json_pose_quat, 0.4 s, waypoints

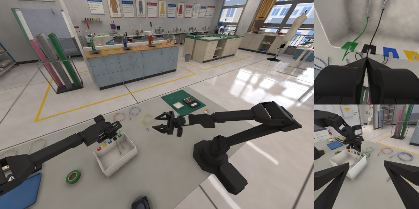R 287 -194 211, 54 77 -35, 81 -59 -4, 66. L 405 61 86, 40 -3 -92, -32 93 -17, 0. Camera -82 -35 679, 70 -32 -63, -41 -91 0
{"right": {"position": [0.287, -0.194, 0.211], "rotation": [0.275, -0.737, -0.360, -0.502], "gripper": 0.066}, "left": {"position": [0.405, 0.061, 0.086], "rotation": [0.197, -0.179, 0.963, -0.052], "gripper": 0.000}}

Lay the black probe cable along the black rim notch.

{"right": {"position": [0.288, -0.194, 0.211]}, "left": {"position": [0.407, 0.061, 0.081], "rotation": [0.196, -0.179, 0.963, -0.051]}}
